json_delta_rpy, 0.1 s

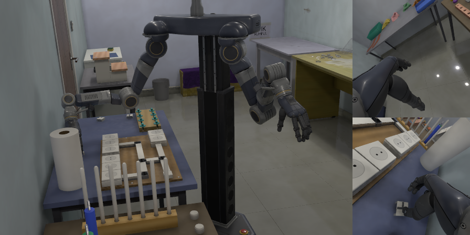R 483 -403 41, 0 0 -100, 61 79 0, 43, tips 15 18 125, 23 76 125, 6 76 125, -10 40 66, -21 39 60. L 268 538 216, 0 0 -100, -50 -87 0, 96, tips 15 12 123, 21 -106 124, 4 -106 125, -13 -107 122, -28 -104 102. Base. Camera 1607 1015 772, -76 -56 -33, -58 81 -6

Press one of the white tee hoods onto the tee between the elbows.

{"right": {"position": {"x": 0.5, "y": 1.0, "z": -3.5}}}
